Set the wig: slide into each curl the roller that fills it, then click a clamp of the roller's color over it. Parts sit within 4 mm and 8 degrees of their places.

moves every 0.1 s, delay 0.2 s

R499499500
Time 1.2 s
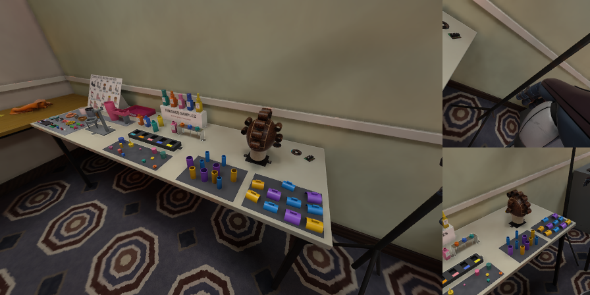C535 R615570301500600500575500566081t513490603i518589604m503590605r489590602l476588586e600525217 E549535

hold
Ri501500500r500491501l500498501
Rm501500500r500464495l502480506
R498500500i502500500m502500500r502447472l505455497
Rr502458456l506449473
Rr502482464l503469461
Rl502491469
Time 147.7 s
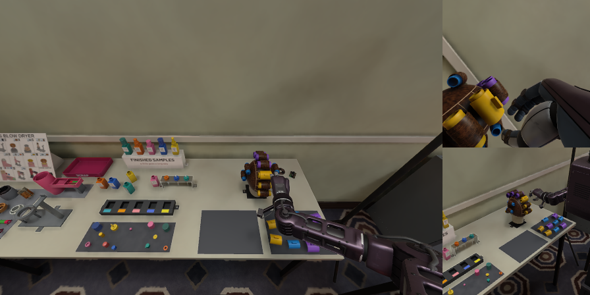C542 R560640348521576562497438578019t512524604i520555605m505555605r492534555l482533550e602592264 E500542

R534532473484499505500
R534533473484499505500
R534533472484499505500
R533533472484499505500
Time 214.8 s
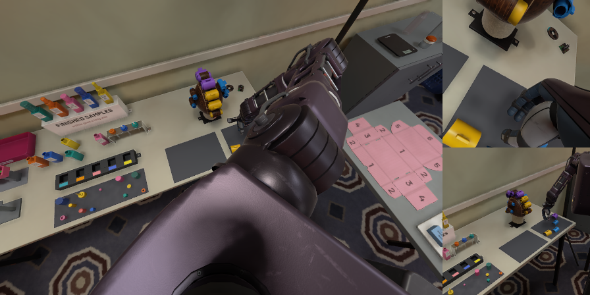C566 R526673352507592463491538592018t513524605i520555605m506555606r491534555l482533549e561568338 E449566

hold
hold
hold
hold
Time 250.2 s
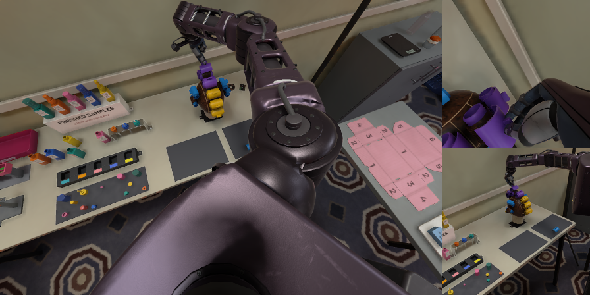C566 R482620406542589485466531589000t512532604i519545605m504545605r492536547l482535543e522562347 E449566

R502503496506498508500
R501508495504499505500
R501513494
R501514494t500519492i498489495
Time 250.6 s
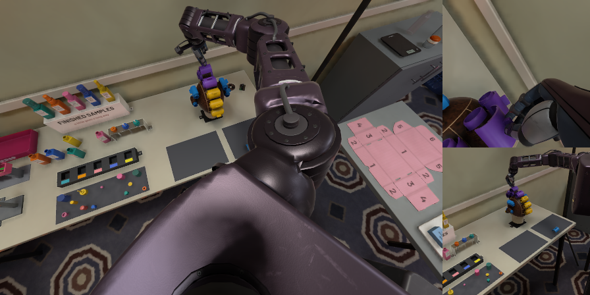C566 R482621405532594494461519590000t512532604i519545605m504545605r492536547l482535543e530562346 E449566

R501512495
R502511495
R502514494
R502515494t504520491i498491496m501491495
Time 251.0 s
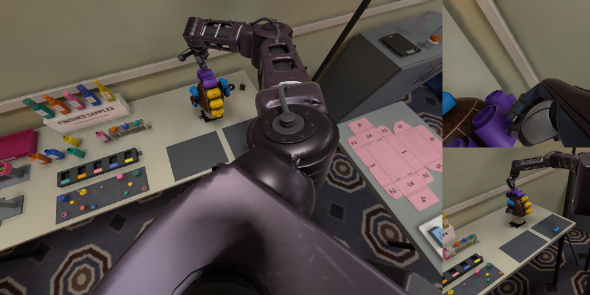C566 R482626404531595494461518590000t511532604i520544605m504545605r492536547l482535543e531564346 E449566

hold
hold
R501505497499500499500
R500497499500500499500
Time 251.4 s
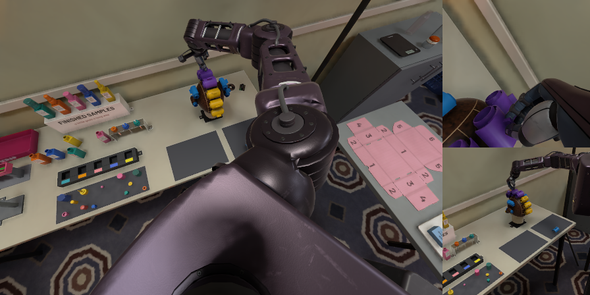C566 R482626405530595495461517591000t511532604i519545605m505545605r492536547l482535543e531564347 E449566

R499496500
hold
hold
R499499498
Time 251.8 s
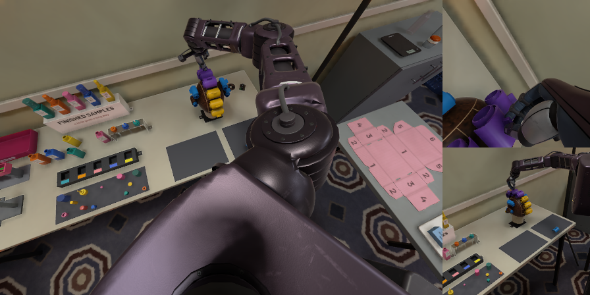C566 R482625404531595495462517591000t513532604i520545605m506545605r492536547l482535543e531564346 E449566

R499501497
hold
hold
Rt501515494i498493497m499493496
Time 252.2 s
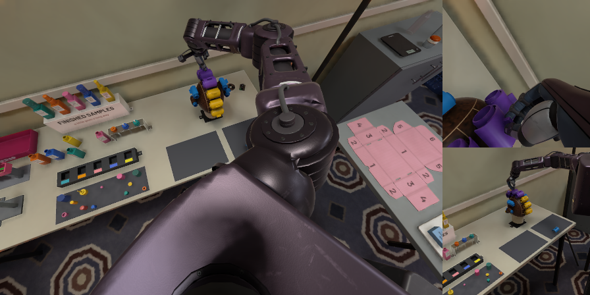C566 R482626404531595496462517591001t512532604i519545605m505546605r492536547l482535543e531564346 E449566

Rt500505498i499498499m500498499
Rt500499500i500501500m500501500
Rt501497500i501503500m500503500
Rt501495500i501505500m500505500
Rt501492500i500508500m500508500r500499503l500500501
Rt501491501m500506500l501498505
Rt500496501r500498506
